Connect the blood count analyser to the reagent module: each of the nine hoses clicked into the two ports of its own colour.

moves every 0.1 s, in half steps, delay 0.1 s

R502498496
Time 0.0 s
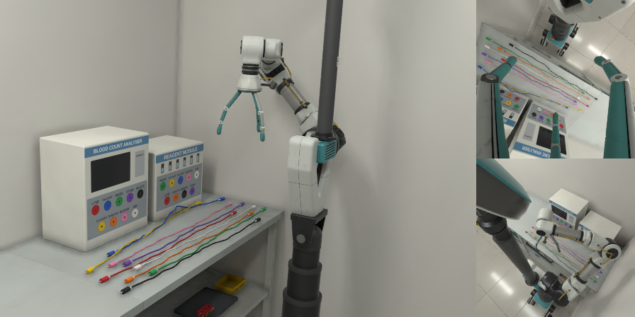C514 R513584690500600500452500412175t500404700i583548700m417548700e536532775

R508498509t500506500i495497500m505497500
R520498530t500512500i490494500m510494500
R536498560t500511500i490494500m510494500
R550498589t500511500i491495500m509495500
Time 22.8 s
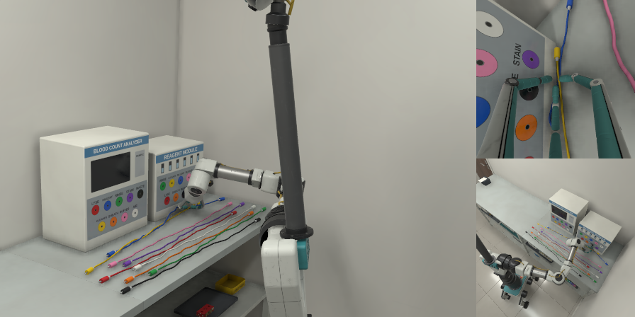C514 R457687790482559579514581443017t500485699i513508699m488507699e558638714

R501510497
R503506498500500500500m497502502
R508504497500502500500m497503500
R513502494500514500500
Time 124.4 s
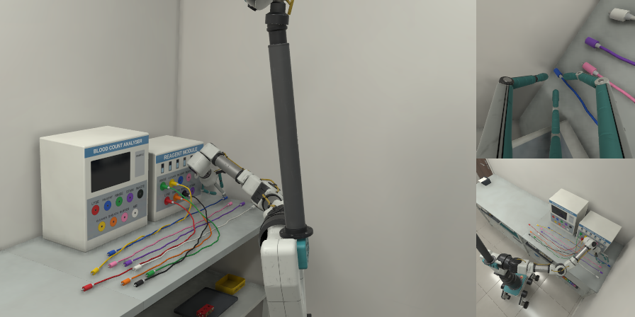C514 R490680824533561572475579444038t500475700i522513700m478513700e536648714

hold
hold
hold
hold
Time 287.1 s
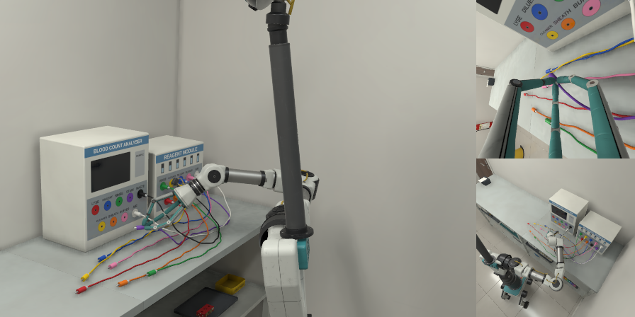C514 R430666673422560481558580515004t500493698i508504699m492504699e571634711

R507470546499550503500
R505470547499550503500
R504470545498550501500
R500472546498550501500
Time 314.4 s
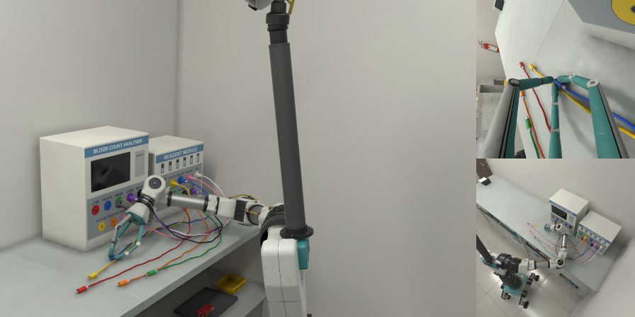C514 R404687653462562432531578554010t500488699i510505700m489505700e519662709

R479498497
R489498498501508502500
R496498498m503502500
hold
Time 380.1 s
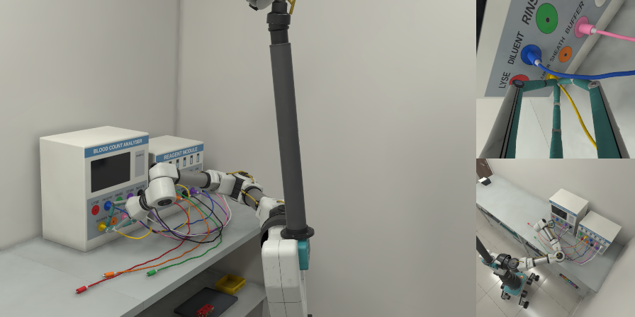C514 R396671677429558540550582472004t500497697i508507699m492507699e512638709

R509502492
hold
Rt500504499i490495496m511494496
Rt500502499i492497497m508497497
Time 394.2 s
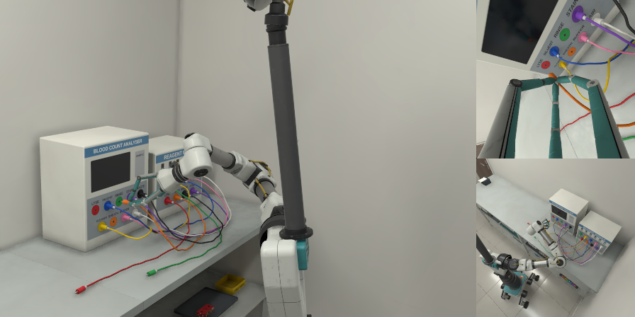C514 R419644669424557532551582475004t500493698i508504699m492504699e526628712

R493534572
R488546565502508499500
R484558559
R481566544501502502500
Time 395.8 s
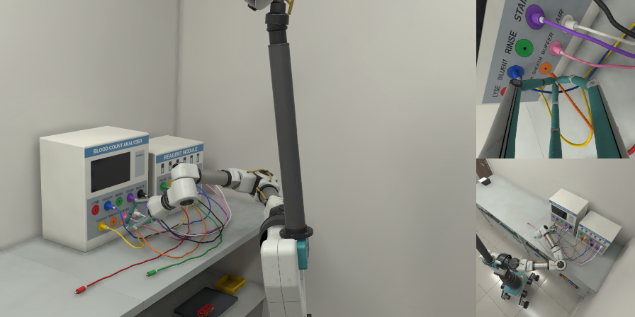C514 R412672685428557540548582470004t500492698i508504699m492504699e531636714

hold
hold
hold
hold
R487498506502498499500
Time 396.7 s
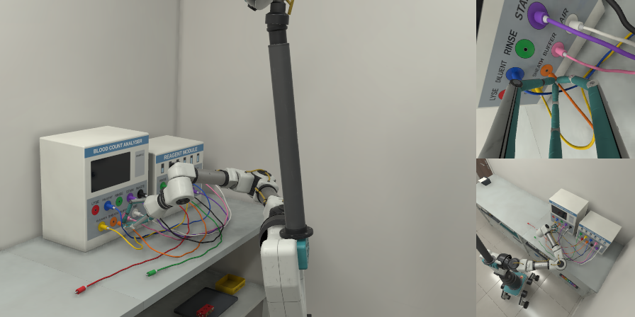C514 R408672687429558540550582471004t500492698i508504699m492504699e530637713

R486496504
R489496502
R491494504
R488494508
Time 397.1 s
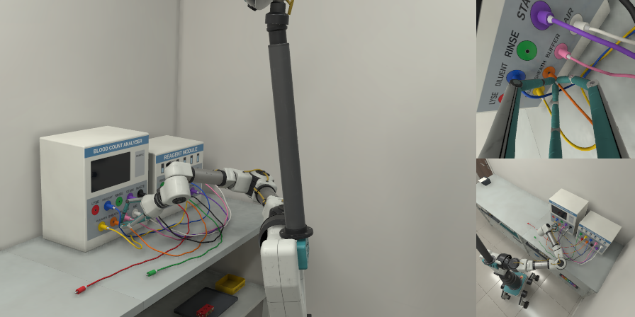C514 R405672689429558540550582472004t500493698i508505699m492504699e528637713

R484492508
R479492512
R474492515
R473492518
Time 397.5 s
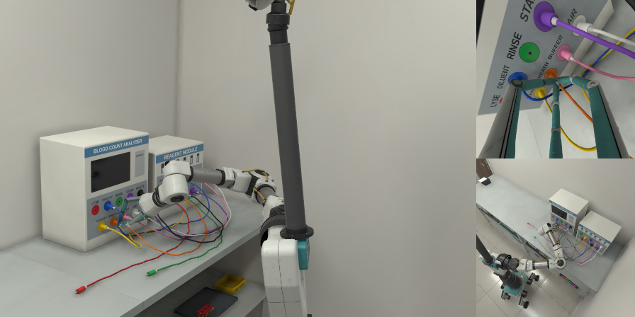C514 R404671689429558539551581472004t500495698i508507699m492506699e527637713

R473494518t500506498i487490494
R478496514
R483496511m513488494
R492500506
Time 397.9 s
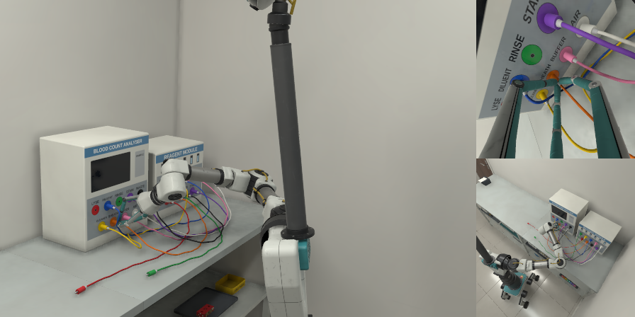C514 R402671690429559539551581471005t500498696i508510699m492510699e526637713

R503504498
R508506494
R512504492
R510502493
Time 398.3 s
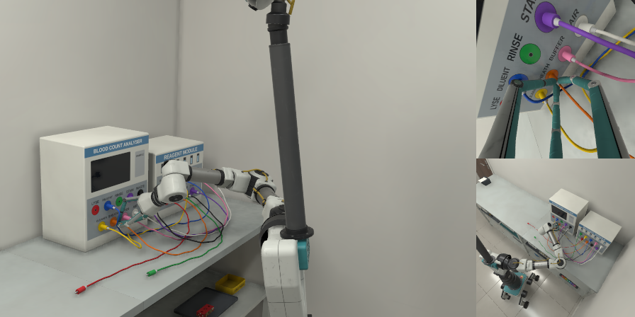C514 R403672690429558539551581472004t500495697i508506699m492506699e527637713

hold
hold
Rt500503499i493497498m508497497
R501500497
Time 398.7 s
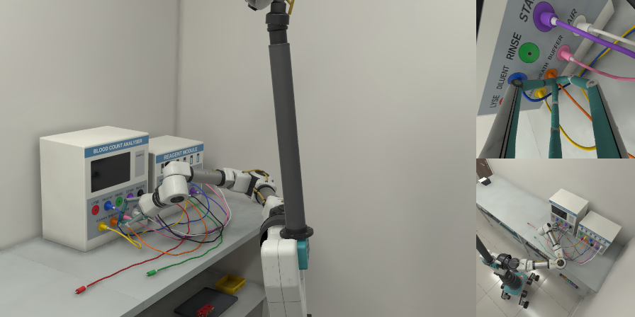C514 R404672690428557540550582472001t500495697i507502698m493503698e528637713

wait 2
R502500496
R506500494
hold
R507500493
R506500494i493499498
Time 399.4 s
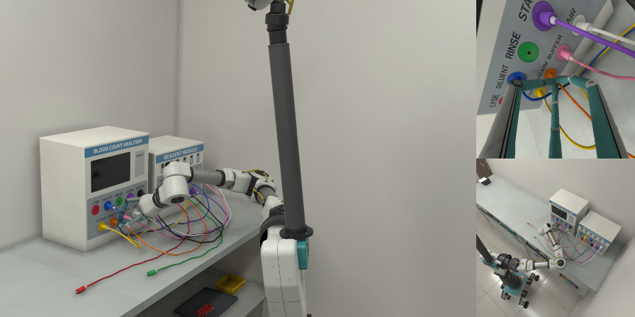C514 R404672689428557540550582472000t500494698i507501698m494502698e528637713

hold
hold
hold
R497496499t500501499i495500498m504499498
R497494502t500493501i503505500m496504500
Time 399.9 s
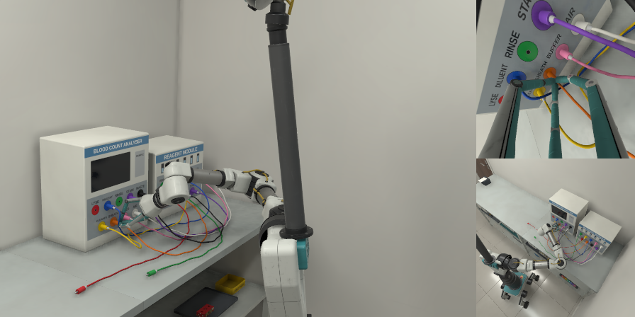C514 R405672689428557540550582472000t500494698i507501698m494502698e528637713

R503488498t500484502i512510501m487509502
R518480491500498500500t500483502i514511502m485510502
R534470479500490500500i511507501m485509502
R547458473500480500500t500496500m490506501
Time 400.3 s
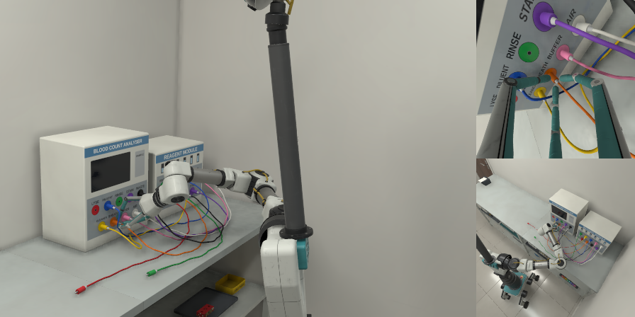C514 R405671689428558539551582472031t500477700i519511699m482511699e529637713

R555448468500468500500m493503500
R559440465500458500500m496501500
R563436460502452499500
R563438458501448497500m499499500
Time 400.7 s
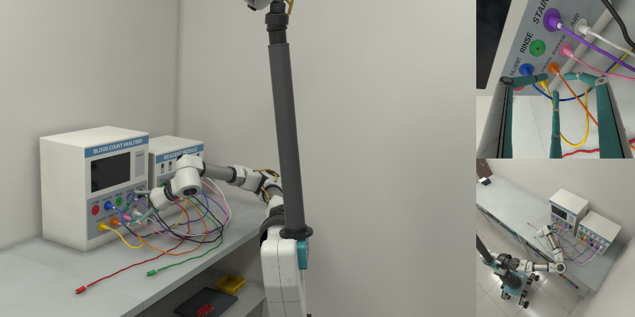C514 R414663683423558526555581481040t500475700i522513699m475515699e543637715

R564444452501446497500m499501501
R567454446499446498500
R569466444500446500500m502500500
R566482441499446498500m503499499
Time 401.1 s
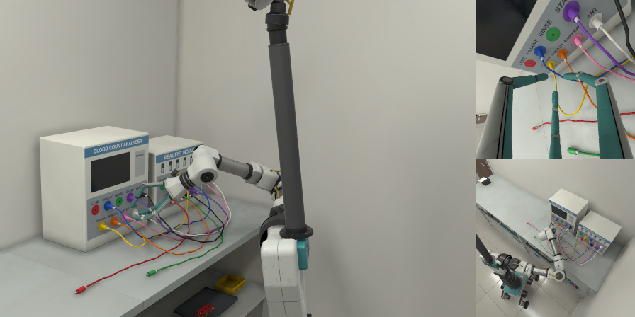C514 R422656676420559506559581496041t500475700i522513699m474514700e554637714

R564500438501446497500m503499499
R561516437499448498500m502499500e570516487
R558530439499448498500e562516485
R555540442500448500500e558518485
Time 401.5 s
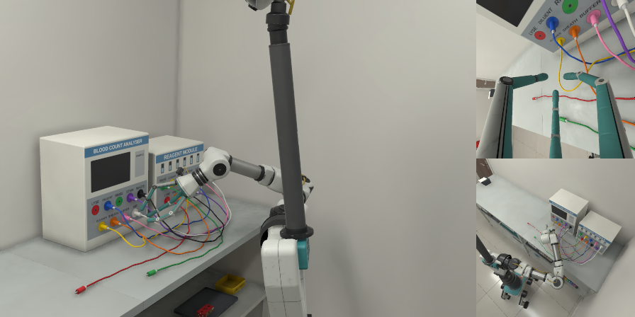C514 R434656663423560480558580516038t500475700i522513699m478513699e568639712

R549548443500446500500e544514487
R544556444500446500500e532514491
R541560446501446497500
R537562447501448497500
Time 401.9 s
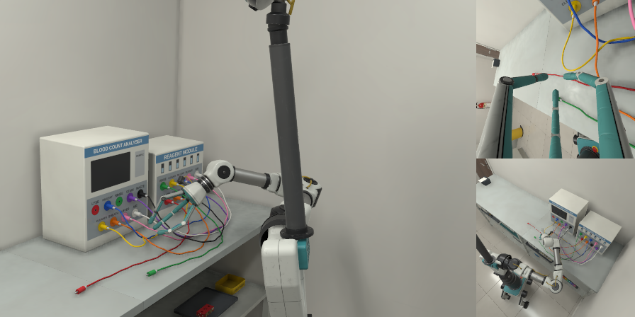C514 R443664653432561459551580532038t500475700i522513699m478512700e574642710

R531566446501446497500
R524568446501450497500
R514566449500462500500
R508558454500476500500
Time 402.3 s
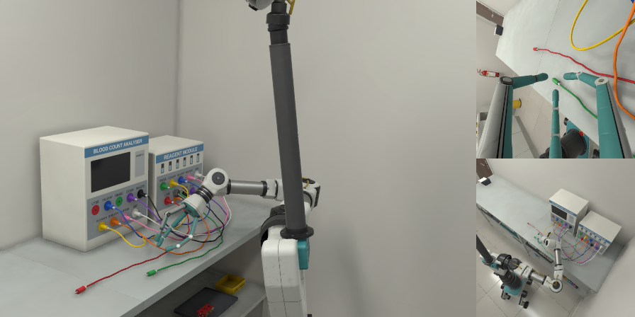C514 R448675644448562441541579546038t500475700i522513699m478512700e570642711

R504544466
R500526478
R499514488
hold
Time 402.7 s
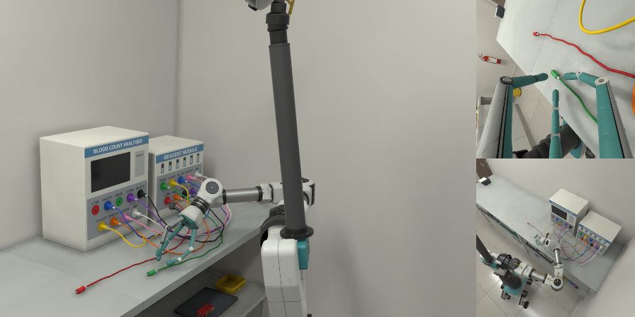C514 R449682638452561437538579548038t500475700i522513699m478512700e568642712

hold
hold
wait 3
R489508481t500506500i495497500m505497500
R478520467501502502500t500510500i491494500m509495500
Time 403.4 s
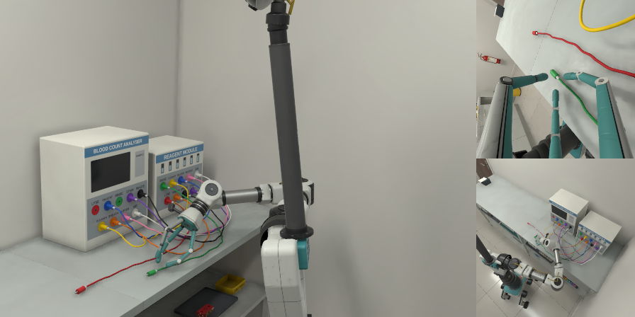C514 R449683638452562437538579548038t500475700i522513699m478512700e568642712

R476528463t500504499i495497499m505497499
R484526472t500501500i499500500m501499500
R494520484i500501500m500500501
R499514491t500505499i494497499m506497499
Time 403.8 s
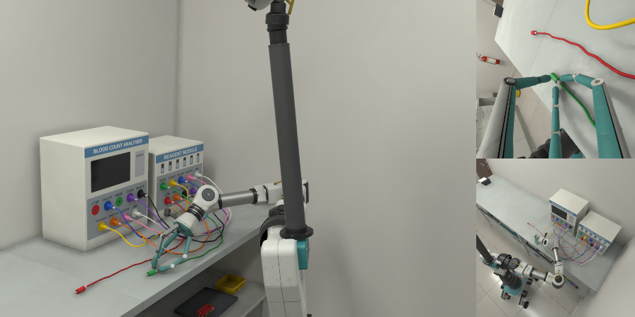C514 R445687634451561438538579548023t500482699i516509699m485509699e562642713

R497510492t500502500i499499500m502499500
R496506491t500501500i499499500m503499499
R496502491t500505499i495497498m507496498
R497500492t500510497i489494496m512493496
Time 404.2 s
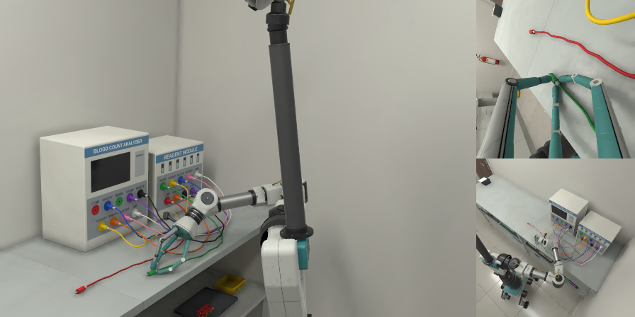C514 R444689633451561438538579548016t500484699i513507699m489507699e561642713

R499498496t500510497i488494496m511493496
R502496499t500495502i504503502m494504502
Rt500493503i505504503m492505503
Rt500493502m492506502
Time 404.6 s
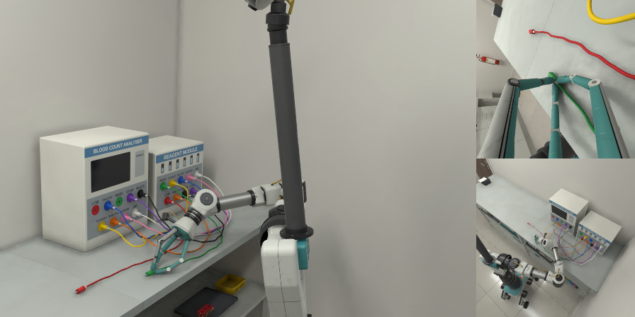C514 R444689632451561438538579548007t500490698i510505698m492504698e561642713

Rt500499500m496503501
R502500499i503503501
Rm498503501
Rt500501500m499503501
Rt500505500i496499500m504499500
R502504496t500505500i495498500m505499500
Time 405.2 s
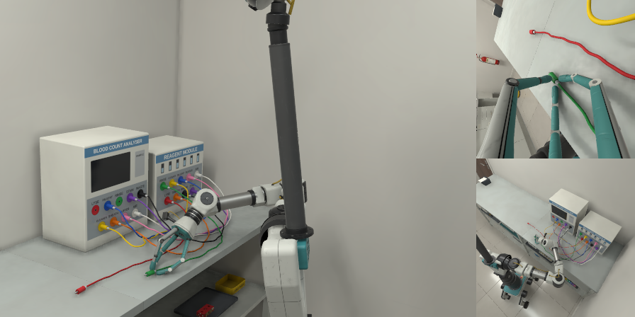C514 R444689632451561438538579548017t500485700i513507700m486507700e561642713

Rt500505500m505498500
Rt500501500i495498500m505498500
Ri500501500m505498500
Rt500504499i497499499m503499499
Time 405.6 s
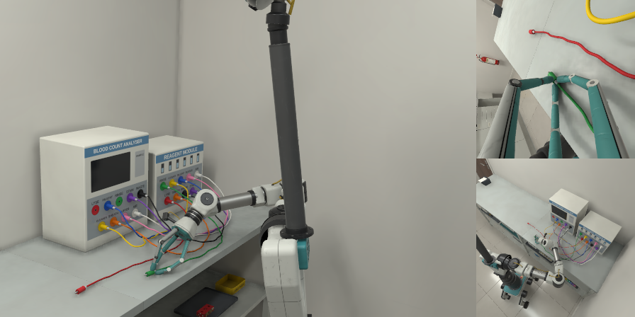C514 R444689632451561438538579548008t500488700i509504700m491504700e561642713

Rt500509497i491496496m508497496
Rt500512496i487494495m512495495
Rt500510497i489495496m510496496
R501498497i490496497m509496497
R501496497
R501492497
R503482498
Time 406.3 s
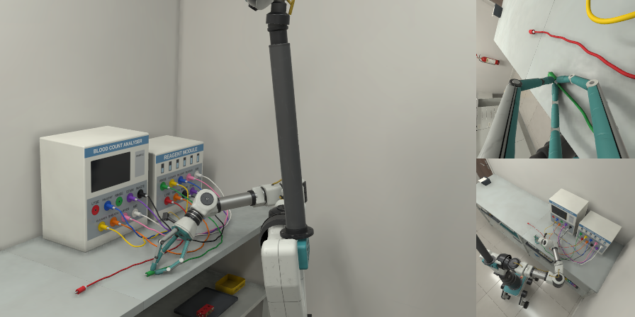C514 R444689632451561438538579548006t500490699i509504699m492503699e561642713

R506466501t500509497i488494495m511494495
R508454504t500509497i487493495m513493495
R509448506t500510496i485492494m514493494
R509458506
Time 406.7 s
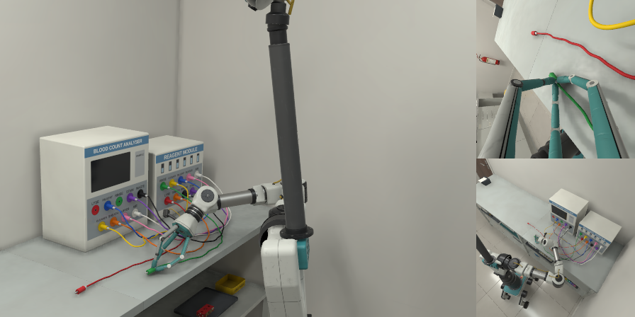C514 R445684633451561438538579548004t500493699i508505700m492504699e562641713

R507472503
Rt500504499i488494495m512495495
Rt500501500i491496497m509497497
Rt500501500i491497497m509497497
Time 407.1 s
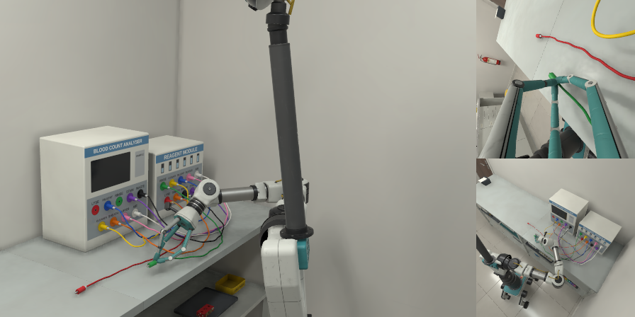C514 R446680634451561438538579548000t500498697i506502699m494501699e563641713

Rt500503499i490496496m511496496
Rt500505499i488494495m512495495
R501498497t500500502i496499500m504499500
Rt500492502i503503500m497503500
R501500494500496500500t500487502i508505500m493506500
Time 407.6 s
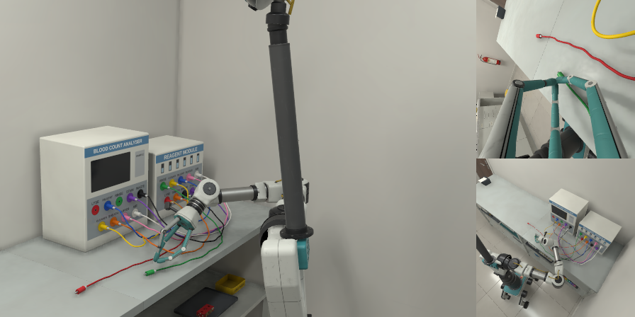C514 R446680634451561438538579548000t500497699i507503700m493503700e563641713

R500504493500492500500t500483501i512507500m489508500
R501508490500488500500t500486500i513507500m487507500
R499512488502486499500i508505500
R501510490m496502500
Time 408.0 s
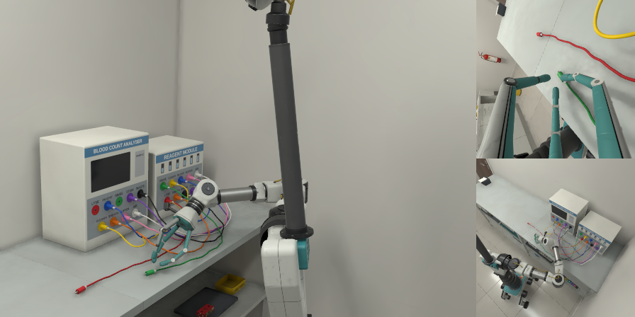C514 R446681633453561436536579550030t500478700i519510700m482511700e562641713

R500506493500492500500
R501502494500496500500
hold
hold
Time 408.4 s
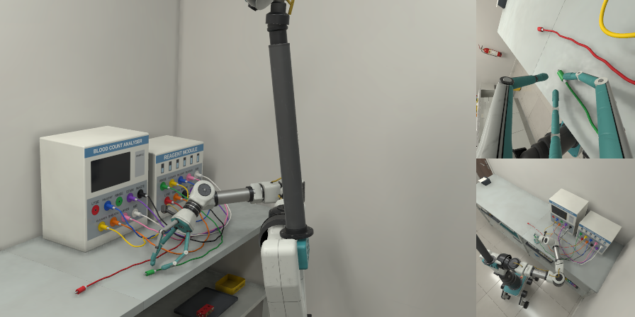C514 R446683632457562434534579552038t500475700i522513700m478513700e559641714

hold
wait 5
R504496502500506500500
R509494506500512500500
R516494513500522500500
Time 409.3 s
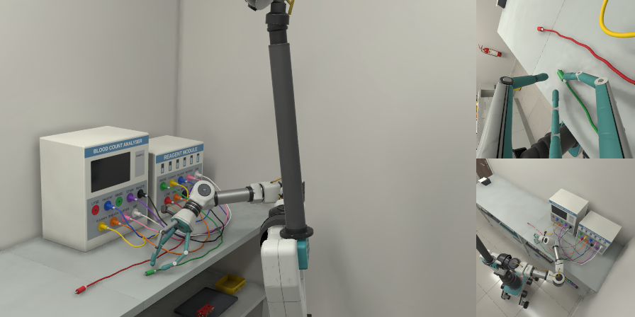C514 R446683633456562435535579551038t500475700i522513700m478513700e561641713

R519494518500528500500e563506489
R519498518500528500500e559506487
R514500514500524500500e551508490
R510500508501518502500
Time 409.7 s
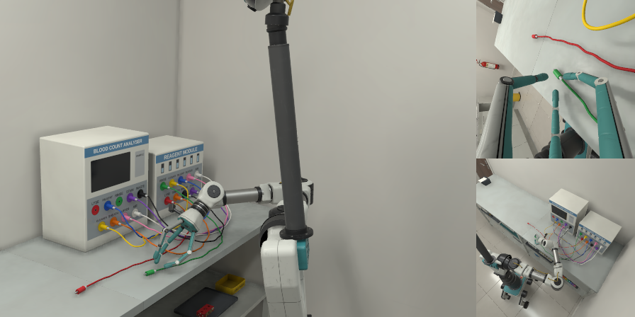C514 R448682636446562442542579545038t500475700i522513700m478513700e569642712

R507500503
hold
hold
hold
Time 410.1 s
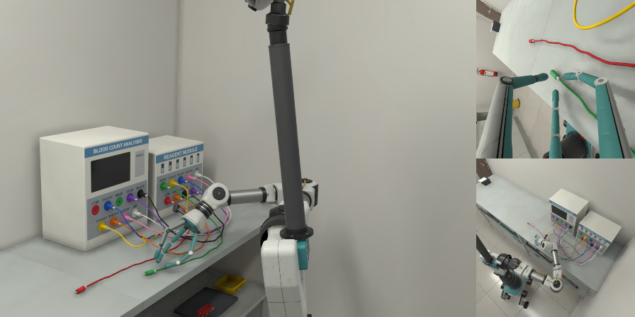C514 R448683637443562445544579543038t500475700i522513700m478513700e572642711

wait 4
R488510482t500505500i495497500m505497500
R476520471499498498500m509495500
R473528467t500505500i495497500m505498500
R480526477t500505500i495497500m504498500
